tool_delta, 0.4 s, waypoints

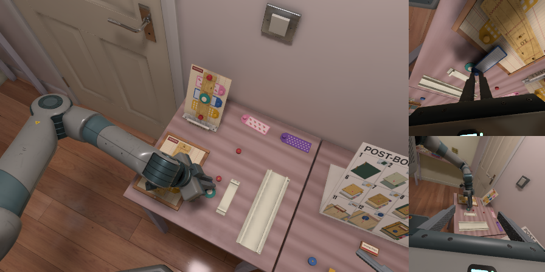R 249 619 5, -57 38 73, 69 -26 67, 128. L 19 915 293, 46 87 15, -39 5 92, 13. Base. Camera 1735, 0 89 45, 100 0 0

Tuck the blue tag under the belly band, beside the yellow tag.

R500500500500500500500 L515515502499501500496 B500500500
